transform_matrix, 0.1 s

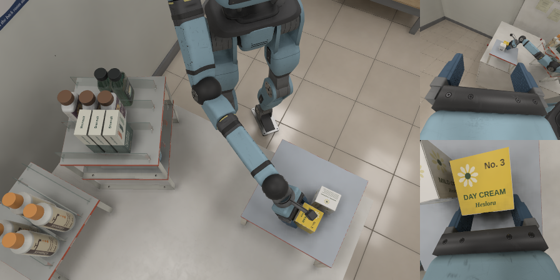R 790 -117 191, 41 38 -83, 68 -73 0, 75. L 363 482 579, 84 -50 -19, -50 -86 8, 94. Camera 912 -374 1296, -38 5 -92, 27 96 -6
right matrix: 0.606 0.681 0.411 0.790 0.565 -0.732 0.381 -0.117 0.560 0.001 -0.828 0.191; gripper: 0.075
left matrix: 0.203 -0.496 0.844 0.363 -0.031 -0.865 -0.501 0.482 0.979 0.075 -0.191 0.579; gripper: 0.094

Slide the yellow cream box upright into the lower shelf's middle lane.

right matrix: 0.606 0.681 0.411 0.790 0.565 -0.732 0.381 -0.117 0.560 0.001 -0.829 0.191; gripper: 0.069
left matrix: 0.203 -0.497 0.844 0.363 -0.031 -0.865 -0.501 0.482 0.979 0.075 -0.191 0.579
